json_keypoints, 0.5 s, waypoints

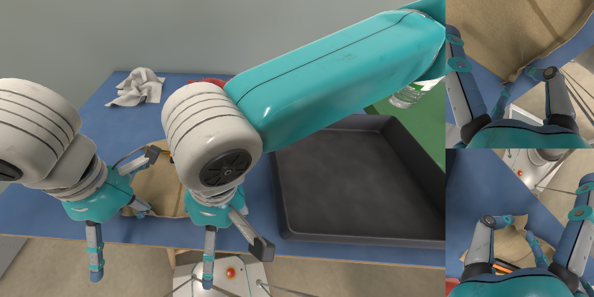R 247 -14 24, -1 0 -100, 25 97 0, 28, tips 0 -21 123, 96 0 108, 0 21 123, -96 0 108. L 278 147 24, 0 -1 -100, -24 -97 1, 28, tips 0 21 123, 96 0 109, 0 -21 123, -95 0 110. Base. Head -9 52. Camera 151 -11 344, 61 -9 -79, -15 -99 0
{"right": {"points": [247.2, -14.1, 144.3, 240.5, -36.9, 24.2, 252.5, 9.7, 24.3], "thumb": [0.0, -20.7, 122.8], "index": [95.9, 0.0, 108.4], "middle": [0.0, 20.7, 123.0], "ring": [-96.5, 0.0, 108.3]}, "left": {"points": [278.0, 147.6, 143.6, 271.8, 123.1, 23.8, 283.6, 170.1, 23.4], "thumb": [0.0, 20.8, 123.2], "index": [95.9, 0.0, 108.5], "middle": [0.0, -21.1, 123.1], "ring": [-94.8, 0.0, 109.9]}, "base": [0.0, 0.0, 0.000], "head": [-0.150, 0.902]}

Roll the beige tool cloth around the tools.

{"right": {"points": [258.5, -50.4, 189.6, 253.2, -73.4, 69.5, 263.1, -26.3, 69.7], "thumb": [0.0, -20.6, 122.9], "index": [95.6, 0.0, 109.0], "middle": [0.0, 20.9, 122.9], "ring": [-95.6, 0.0, 109.1]}, "left": {"points": [296.6, 183.5, 188.1, 290.2, 158.8, 68.3, 302.2, 206.4, 67.9], "thumb": [0.0, 20.7, 123.2], "index": [96.3, 0.0, 108.2], "middle": [0.0, -21.6, 123.5], "ring": [-96.8, 0.0, 107.9]}, "base": [0.1, 0.0, 0.000]}
